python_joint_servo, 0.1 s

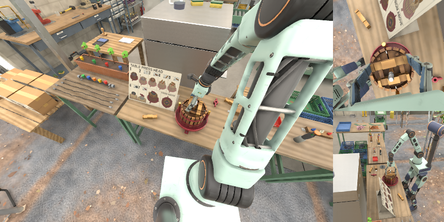R joints 4 24 3 119 20 36 -94, 462 55 976, 6 22 -97, 98 -22 1, 113. Torso joints 415. Base. Camera -9 145 1540, 56 8 -82, 14 -99 0
arm.servo_j([0.064, 0.415, 0.055, 2.072, 0.345, 0.629, -1.643])
arm.gripper.move(0.113)
torso.move(0.415)
base.move(0.000, 0.000, 0.000)

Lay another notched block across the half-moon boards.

arm.servo_j([0.058, 0.427, 0.052, 2.068, 0.344, 0.627, -1.630])
arm.gripper.move(0.103)
